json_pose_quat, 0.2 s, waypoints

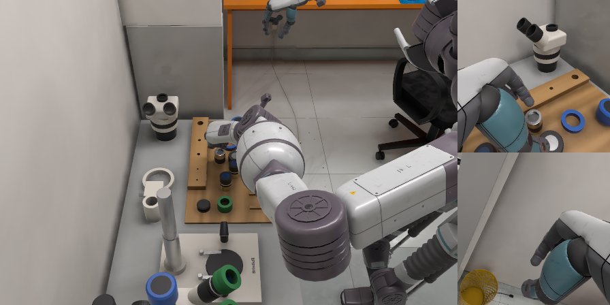R 441 -600 1053, 18 -3 -98, 97 -17 18, 15, tips 22 33 154, 23 83 155, 9 55 93. L 618 -121 948, -11 -41 -91, -98 22 2, 39, tips 22 -17 153, 22 -99 155, 8 -54 92. Base. Camera 618 868 1893, 0 -71 -70, -100 1 0
{"right": {"position": [0.441, -0.600, 1.053], "rotation": [0.069, 0.762, 0.642, 0.057], "gripper": 0.015, "thumb": [0.022, 0.033, 0.154], "index": [0.023, 0.083, 0.155], "middle": [0.009, 0.055, 0.093]}, "left": {"position": [0.618, -0.121, 0.948], "rotation": [0.176, 0.612, -0.760, 0.127], "gripper": 0.039, "thumb": [0.022, -0.017, 0.153], "index": [0.022, -0.099, 0.155], "middle": [0.008, -0.054, 0.092]}, "base": [0.000, 0.000, 0.000]}

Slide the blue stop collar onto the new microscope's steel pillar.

{"right": {"rotation": [0.069, 0.761, 0.642, 0.058], "thumb": [0.021, 0.033, 0.154]}, "left": {"position": [0.613, -0.177, 0.940], "rotation": [0.213, 0.593, -0.760, 0.162], "gripper": 0.043, "thumb": [0.022, -0.014, 0.153], "index": [0.022, -0.103, 0.155], "middle": [0.008, -0.054, 0.094]}}
